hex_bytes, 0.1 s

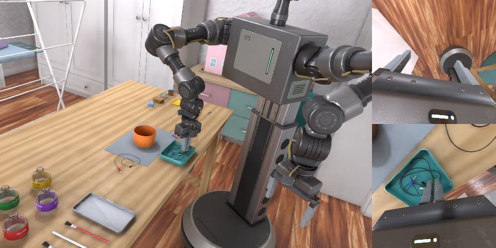R 85 668 1054, 0 100 0, 76 0 64, 5. L 352 533 595, 0 100 0, -56 0 83, 110. Base. Camera 693, 6 46 88, 99 -13 0

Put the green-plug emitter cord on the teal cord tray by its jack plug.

800800800800800800CC3800800800800800800000800800800
